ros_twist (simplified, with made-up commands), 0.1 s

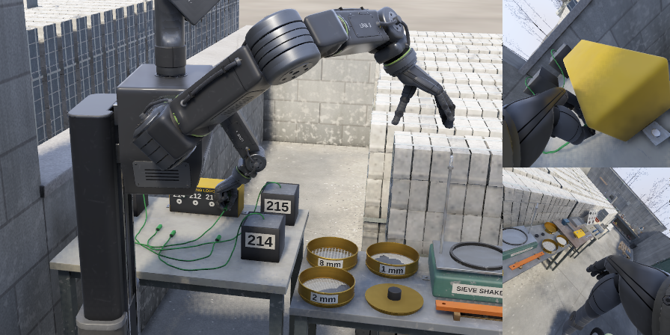R 560 -100 537, 0 0 -100, 100 0 0, 81, tips 13 -10 103, 18 89 104, 3 90 105, -11 90 102, -24 88 86. L 123 626 47, -1 -1 -100, 99 -16 0, 6, tips 10 -29 104, 20 -48 105, 7 -49 105, -9 -36 47, -18 -35 43. Base. Camera 264 -1375 867, -3 95 -32, 100 3 1

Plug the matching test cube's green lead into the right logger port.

right_twist: {linear: {x: 0.000, y: 0.000, z: 0.000}, angular: {x: 0.00, y: 0.00, z: 0.00}}
right_gripper: {position: 0.081}
right_thumb: {thumb_x: 0.000, thumb_y: 0.000, thumb_z: 0.000}
right_index: {index_x: 0.000, index_y: 0.000, index_z: 0.000}
right_middle: {middle_x: 0.000, middle_y: 0.000, middle_z: 0.000}
right_ring: {ring_x: 0.000, ring_y: 0.000, ring_z: 0.000}
right_little: {little_x: 0.000, little_y: 0.000, little_z: 0.000}
left_twist: {linear: {x: -0.005, y: 0.000, z: 0.006}, angular: {x: 0.00, y: 0.00, z: 0.00}}
left_gripper: {position: 0.000}
left_thumb: {thumb_x: 0.000, thumb_y: 0.000, thumb_z: 0.000}
left_index: {index_x: 0.000, index_y: 0.000, index_z: 0.000}
left_middle: {middle_x: 0.000, middle_y: 0.000, middle_z: 0.000}
left_ring: {ring_x: 0.000, ring_y: 0.000, ring_z: 0.000}
left_little: {little_x: 0.000, little_y: 0.000, little_z: 0.000}
cmd_vel: {linear: {x: 0.000, y: 0.000}, angular: {z: 0.00}}
